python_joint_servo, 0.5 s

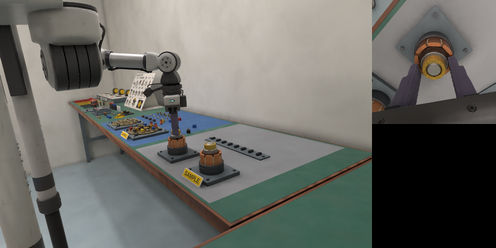R joints -99 96 94 136 89 82 168, 527 176 94, 0 0 -100, 42 91 0, 40. Torso joints 627. Base. Camera 224 -599 305, 40 89 -23, 90 -42 -8
arm.servo_j([-1.727, 1.678, 1.649, 2.367, 1.550, 1.439, 2.940])
arm.gripper.move(0.040)
torso.move(0.627)
base.move(0.000, 0.000, 0.000)

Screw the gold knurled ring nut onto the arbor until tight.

arm.servo_j([-1.727, 1.682, 1.650, 2.368, 1.550, 1.435, 2.051])
